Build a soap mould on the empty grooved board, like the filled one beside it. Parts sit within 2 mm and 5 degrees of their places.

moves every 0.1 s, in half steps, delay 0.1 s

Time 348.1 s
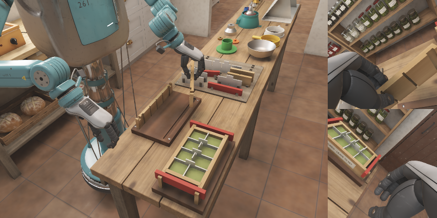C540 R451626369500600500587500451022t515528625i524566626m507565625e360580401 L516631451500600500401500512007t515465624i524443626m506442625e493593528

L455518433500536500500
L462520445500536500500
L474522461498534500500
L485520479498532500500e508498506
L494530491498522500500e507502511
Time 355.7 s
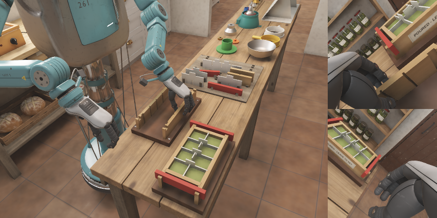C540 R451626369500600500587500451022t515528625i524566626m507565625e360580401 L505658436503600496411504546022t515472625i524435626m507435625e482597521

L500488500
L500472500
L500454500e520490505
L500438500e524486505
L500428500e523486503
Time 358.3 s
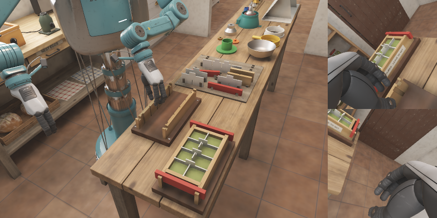C540 R404626385500600500559499419022t515528625i524566626m507565625e335580452 L482634423501600496438504579022t515472625i524435626m507435625e503592508

hold
R500500500
hold
hold
hold
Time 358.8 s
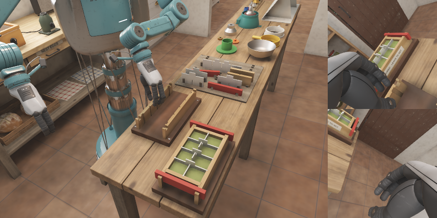C540 R404626385500600500558500419022t515528625i524566626m507565625e335580453 L481634423501600496439504579022t515472625i524435626m507435625e504592508

L513500511500494500500
L528502522500486500500
L545502534500480500500
L558502544500474500500
L570504553502470500500
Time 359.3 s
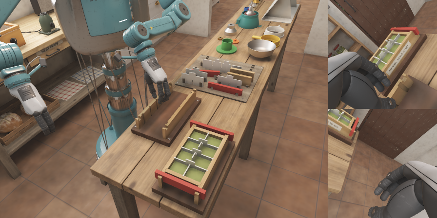C540 R404626386500600500558500419022t515528625i524566626m507565625e335580453 L487634427501600496432504573022t515472625i524435626m507435625e506594511

L578504559502466501500e539512542
L583504562502464500500e542508545
L584504564502466500500e540508546
L581504563502466500500e536508547
L581504563500466500500e534506547
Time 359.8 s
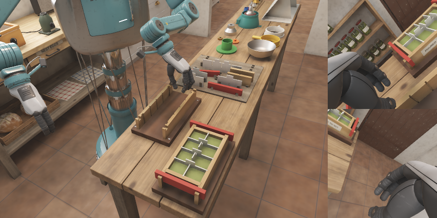C540 R404626386500600500558500419022t515528625i524566626m507565625e335580453 L507635443502600497413503550022t515472625i524435626m507435625e516597523

L583504562500466500500
L583504562502466500500
L581504563502464500500
L581506563502464500500
L581506563500464502500e529494542
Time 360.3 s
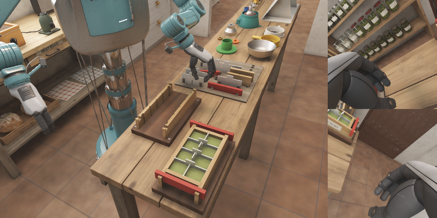C540 R404626386500600500558500419022t515528625i524566626m507565625e335580453 L529636460502600498402503520022t515472625i524435626m507435625e525598535

L581506561500464502500e528490540
L578506559502464500500
L576506558502466500500
L573508556500466500500
L573508554500464500500
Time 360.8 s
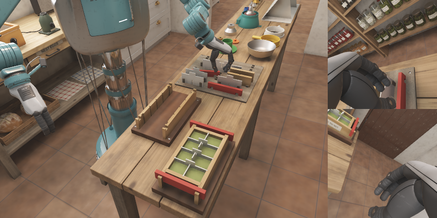C540 R404626385500600500558500419022t515528625i524566626m507565625e335580453 L550638476502600499401502487022t515472625i524435626m507435625e531596546

L568510551500464500500
L563510546500464500500
L558510544502464500500e512490505
L554512543502464500500
L551512539500464500500
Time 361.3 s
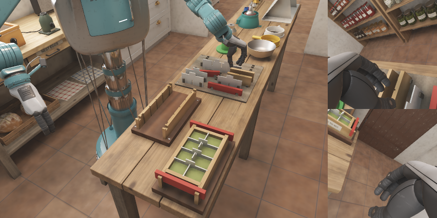C540 R404626386500600500558500419022t515528625i524566626m507565625e335580453 L568640489501600500410501456022t515472625i524435626m507435625e533595550

L545514534500464502500
L538514528500464500500
L532516523500466500500
L528518520500466500500
L520518516500468500500
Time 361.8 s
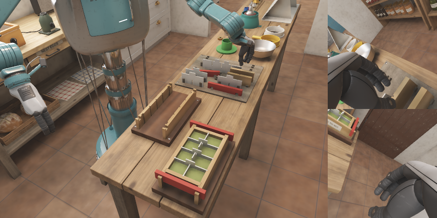C540 R404626386500600500558500419022t515528625i524566626m507565625e335580453 L579644498500600500430500429022t515472625i524435626m507435625e534594548

L513516509500472500500
L507512504500476500500
L503510503500482500500
L500506502500490500500
L500504500500496500500
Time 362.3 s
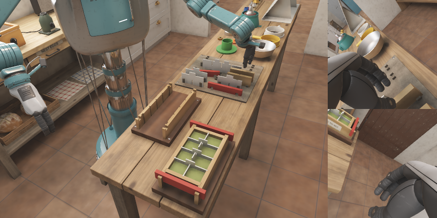C540 R404626385500600500558500419022t515528625i524566626m507565625e335580453 L583648500500600500449500414022t515472625i524435626m507435625e533593541

hold
hold
hold
L500504500
L500512500
L498522500
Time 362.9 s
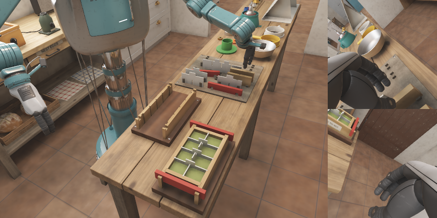C540 R404626386500600500558500419022t515528625i524566626m507565625e335580453 L583649500500600500451500413022t515472625i524435626m507435625e533593540

L498530500
L500538500
L500542500
L500534500
L500522500
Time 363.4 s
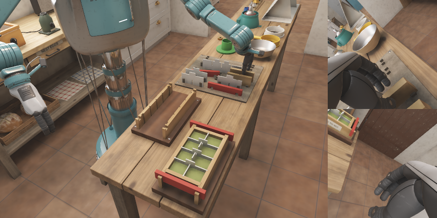C540 R404626386500600500558500419022t515528625i524566626m507565625e335580453 L582657501499600500451500413022t515472625i524435626m507435625e531594538

L500510500
L500504500
hold
hold
Lt501495500i500504500m500503500
Lt501493500i500506500m500505500
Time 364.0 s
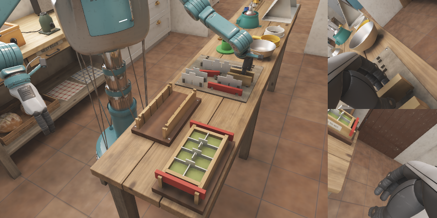C540 R404626386500600500558500419022t515528625i524566626m507565625e335580453 L582660500500600500451500413022t515472625i524435626m507435625e530594537

Li500506500m500505500
Lt500494500i500507500m500505500
Lt500495500i500507500m500505500
Lt500500499i500502500m500505500
Lt500496499i500503499m500501500
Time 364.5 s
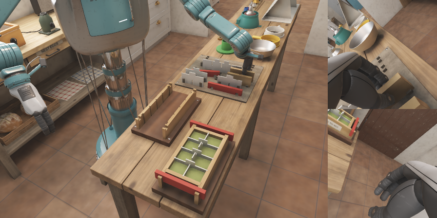C540 R404626386500600500558500419022t515528625i524566626m507565625e335580453 L582660501500600500451500413009t515466625i524442627m507442626e530594537

Lt500491497i499504498m500501499
Lt501487497i499506498m499502498
hold
Lm500504498
L500494500t501490497i499507498m500504498
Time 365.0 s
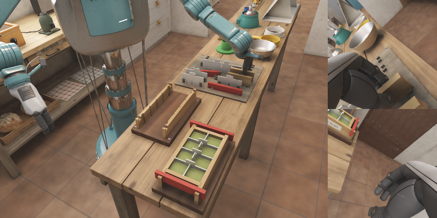C540 R404626386500600500558500419022t515528625i524566626m507565625e335580453 L582660501500600500451500413008t515465625i524442626m506441625e530594537

L500484500
L502472500
L500460500
L500444500
L500434500e519488520
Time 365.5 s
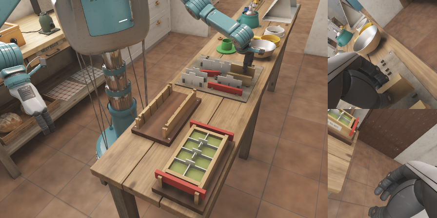C540 R404626386500600500558500419022t515528625i524566626m507565625e335580453 L582653500500600500451500413007t515465625i525443626m506442625e531594539

L500432500e520484516
L501438498500502500500e538466520
L500456500500510500500e542460529
L497476503500522500500e531474534
L494486499500532502500
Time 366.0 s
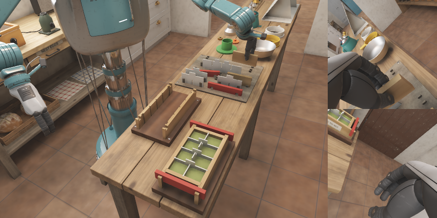C540 R404626385500600500558500419022t515528625i524566626m507565625e335580453 L582638500501600500446500416007t515465625i525443626m506442625e539588545

L491488496500536502500
L486488493500538500500
L482488492500538500500
L479488491500538500500
L475488490500540500500
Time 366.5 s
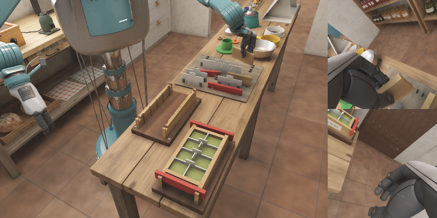C540 R404626386500600500558500419022t515528625i524566626m507565625e335580453 L579635499500600500421500438007t515465625i525443626m506442625e542586553

L472488488500540500500
L468490487500538500500
L466490486500538502500
L463492484500538502500e509486520
L461492483500538500500
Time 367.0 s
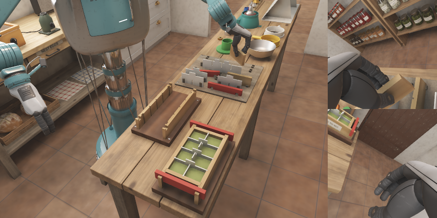C540 R404626386500600500558500419022t515528625i524566626m507565625e335580453 L571632496500600500404500471007t515465625i525443626m506441625e543584561

L459492483500538500500
L456494482500538500500
L456496480499538502500
L454496480500540502500t503490497
L452494481500540500500
